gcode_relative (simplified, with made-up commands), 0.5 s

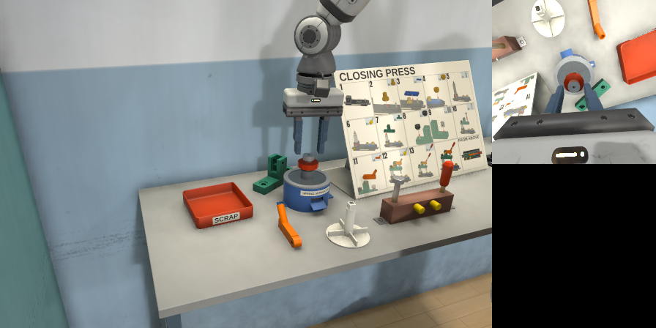R 524 12 128, 1 0 -100, 79 62 0, 38. Camera 229 680 408, 51 -76 -40, -83 -56 0

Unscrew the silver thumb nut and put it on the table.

G91 G1 X-0.1 Y0.2 Z-13.0 A0.0 B0.0 C0.0 S0.0
